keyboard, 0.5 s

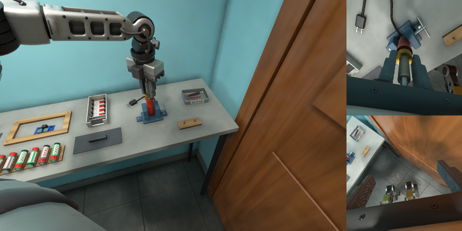R 263 -79 30, 21 87 45, 90 0 -43, 110. L -86 347 451, 0 100 0, 83 0 -55, 26. Base. Head 25 46. Camera 474, 0 72 70, 100 0 0

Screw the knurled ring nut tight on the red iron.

L> q31 z12
